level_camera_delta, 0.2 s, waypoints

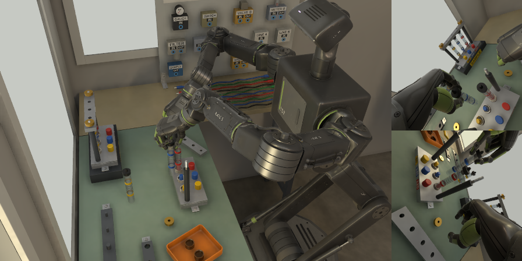R -84 862 1080, -31 94 14, -51 -4 -86, 23, tips 15 20 124, 15 73 125, 7 43 74, -10 40 66, -21 39 59. L -81 767 882, -5 100 0, 97 5 -22, 14, tips 15 -32 124, 23 -61 125, 6 -60 125, -10 -42 56, -22 -42 51. Base. Camera 959, 0 63 78, 100 0 0

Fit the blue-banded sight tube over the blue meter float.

R500500500500500500499t500500500i500500500m500500499r500500500l500500500 L524499506501490499486t501487496i499506498m500506498r500500500l500500500 B500500500
